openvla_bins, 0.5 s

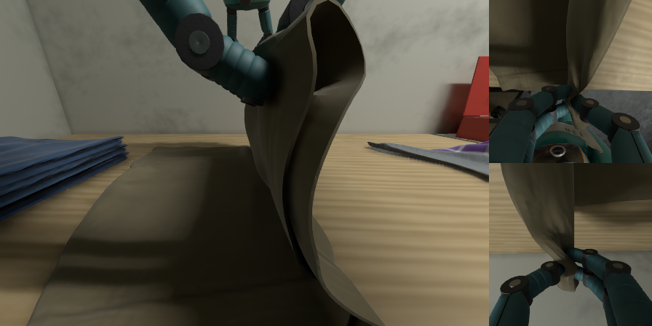R 11 -241 402, 6 65 76, -100 4 4, 0, tips 0 -9 145, 12 4 146, -12 4 146. L 8 -43 77, 17 92 36, 98 -18 -1, 0, tips 0 8 144, 12 -6 147, -12 -6 146. Base. Head 0 20. Camera 958, 0 -94 -34

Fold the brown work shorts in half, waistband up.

101 137 129 134 128 128 0 128 128 128 128 128 128 128 128 128 115 133 130 123 135 125 0 128 128 128 128 128 128 128 128 128 128 128 128 128 128
